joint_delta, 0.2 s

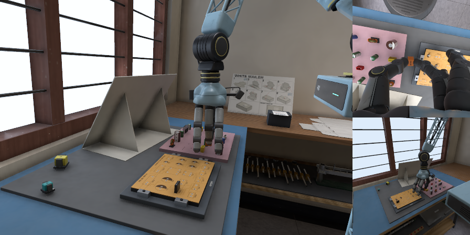R joints 17 39 35 133 -50 27 -39, 486 106 99, -8 0 -100, -16 99 1, 11, tips 0 -19 175, 30 95 176, 0 15 177, -30 96 176. Torso joints 597. Base. Camera 346 827 330, 33 -92 -23, -94 -35 6

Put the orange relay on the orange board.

R514523551497453525348489t500509497i500501499m500487495r500500500 B500500500
